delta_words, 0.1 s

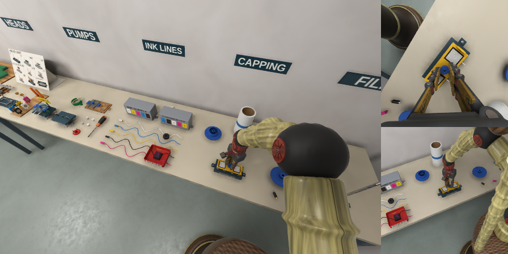R 237 858 397, 0 100 0, -37 0 93, 23. Base. Camera 934, 0 78 62, 100 0 0

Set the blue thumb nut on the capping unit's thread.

R down 1 away 1 cw 32 close 4 B500500500
